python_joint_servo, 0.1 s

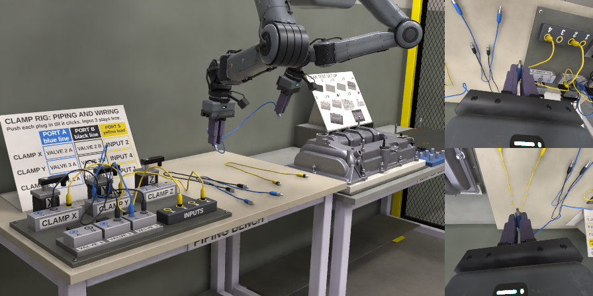R joints -44 34 -28 135 23 -63 14, 208 -203 252, 35 5 -94, -12 99 0, 12. L joints -42 23 -19 127 -1 -76 22, 182 203 203, 10 1 -99, 15 99 2, 12. Torso joints 774. Base. Camera -797 1415 537, 60 -77 -22, -78 -62 2
right.servo_j([-0.770, 0.590, -0.483, 2.354, 0.393, -1.092, 0.244])
right.gripper.move(0.012)
left.servo_j([-0.726, 0.398, -0.327, 2.215, -0.021, -1.325, 0.380])
left.gripper.move(0.012)
torso.move(0.774)
base.move(0.000, 0.000, 0.000)

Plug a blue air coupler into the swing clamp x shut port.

right.servo_j([-0.782, 0.594, -0.470, 2.365, 0.395, -1.095, 0.255])
right.gripper.move(0.000)
left.servo_j([-0.724, 0.604, -0.440, 2.307, 0.125, -1.201, 0.485])
left.gripper.move(0.000)
torso.move(0.772)
